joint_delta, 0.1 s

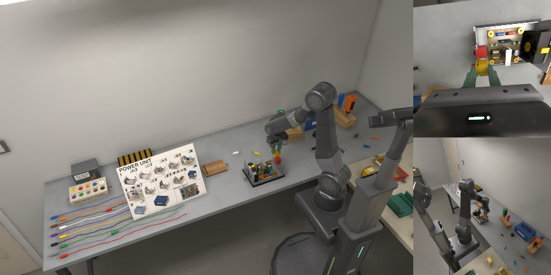R joints -28 26 109 0 45 28, 416 113 130, 1 0 -100, 0 100 0, 26. Torso joints 503. Base. Camera -732 833 1470, 71 -20 -67, -33 -94 -8

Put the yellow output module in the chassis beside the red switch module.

R499503502499496501474 B500500500
